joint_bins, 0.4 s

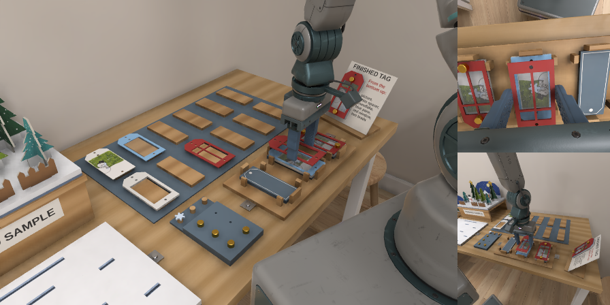R joints 12 33 1 131 -1 16 -30, 425 -71 55, 0 1 -100, -34 94 0, 56. Torso joints 561. Base. Camera -57 378 496, 71 -40 -58, -49 -87 1

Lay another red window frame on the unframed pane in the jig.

128 129 128 128 128 126 128 124 128 128 128 128
